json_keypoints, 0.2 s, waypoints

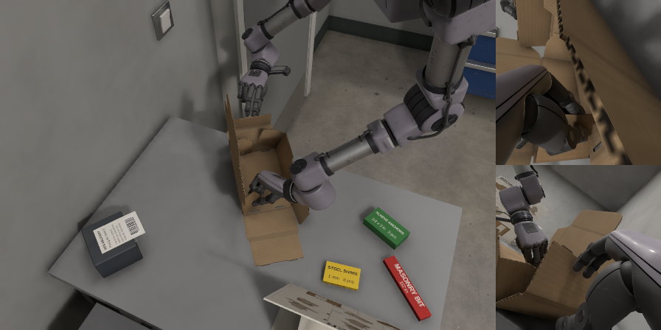R 256 -211 95, 33 64 -69, 32 61 73, 63, tips 15 7 124, 24 86 126, 5 86 125, -11 40 66, -27 37 60. L 313 53 24, 67 -1 -74, -12 99 -12, 0, tips 11 -39 124, 21 -53 126, 5 -49 124, -12 -44 55, -28 -41 51. Base. Camera 424 706 1012, -9 -62 -78, -98 21 -5
{"right": {"points": [216.0, -288.2, 177.7, 242.9, -236.3, 64.9, 269.2, -185.4, 125.4], "thumb": [14.7, 7.4, 124.2], "index": [24.0, 85.6, 125.5], "middle": [5.0, 85.9, 125.1], "ring": [-11.3, 40.4, 65.8], "little": [-26.9, 37.1, 59.5]}, "left": {"points": [232.6, 53.5, 112.4, 312.2, 62.7, 22.6, 314.6, 43.0, 24.9], "thumb": [11.4, -38.6, 123.7], "index": [20.9, -53.1, 125.7], "middle": [5.0, -49.3, 124.0], "ring": [-11.8, -43.5, 55.2], "little": [-27.8, -40.6, 50.6]}, "base": [0.0, 0.0, 0.000]}

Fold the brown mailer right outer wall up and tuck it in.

{"right": {"points": [216.5, -274.7, 173.6, 243.6, -222.4, 60.8, 269.4, -170.7, 122.9], "thumb": [14.8, 7.1, 124.2], "index": [24.2, 86.2, 125.6], "middle": [5.0, 86.4, 125.1], "ring": [-11.4, 40.4, 65.9], "little": [-27.2, 37.1, 59.6]}, "left": {"points": [233.0, 53.2, 99.3, 310.4, 60.4, 7.3, 312.6, 40.3, 9.8], "thumb": [20.6, -75.9, 103.9], "index": [18.9, -33.0, 116.3], "middle": [5.0, -34.4, 114.3], "ring": [-11.6, -42.5, 56.1], "little": [-27.6, -40.6, 50.5]}, "base": [0.0, 0.1, 0.000]}
